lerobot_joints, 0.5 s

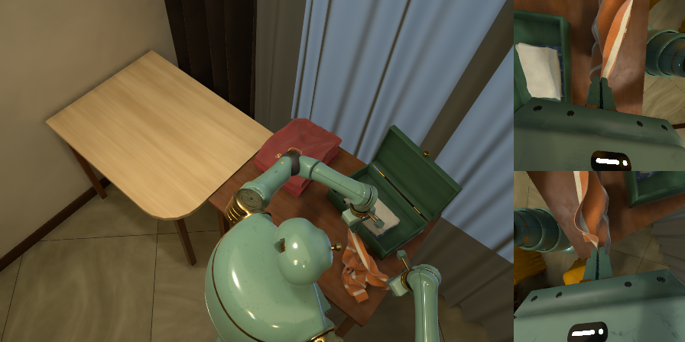R joints 60 37 -54 110 115 -116 6, 437 -121 220, -1 31 -95, 100 9 2, 2. L joints 71 32 -66 109 118 -122 23, 434 101 226, 0 -13 -99, -100 0 0, 2. Torso joints 368. Base. Camera -196 -292 1615, 26 47 -84, 89 -46 2
{"right_j1.pos": 59.9, "right_j2.pos": 36.9, "right_j3.pos": -53.7, "right_j4.pos": 110.3, "right_j5.pos": 115.3, "right_j6.pos": -116.2, "right_j7.pos": 5.8, "right_grip.pos": 2, "left_j1.pos": 70.8, "left_j2.pos": 31.6, "left_j3.pos": -66.1, "left_j4.pos": 108.9, "left_j5.pos": 117.8, "left_j6.pos": -122.5, "left_j7.pos": 23.3, "left_grip.pos": 2, "t1.pos": 368.3, "forward.pos": 0.0, "left.pos": 0.0, "turn_left.pos": 0.0}

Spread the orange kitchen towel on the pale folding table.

{"right_j1.pos": 62.8, "right_j2.pos": 37.3, "right_j3.pos": -55.1, "right_j4.pos": 110.8, "right_j5.pos": 117.3, "right_j6.pos": -116.4, "right_j7.pos": 12.1, "right_grip.pos": 4, "left_j1.pos": 72.2, "left_j2.pos": 32.1, "left_j3.pos": -66.0, "left_j4.pos": 108.9, "left_j5.pos": 119.6, "left_j6.pos": -122.7, "left_j7.pos": 23.7, "left_grip.pos": 0, "t1.pos": 368.3, "forward.pos": 0.2, "left.pos": 0.0, "turn_left.pos": 0.0}
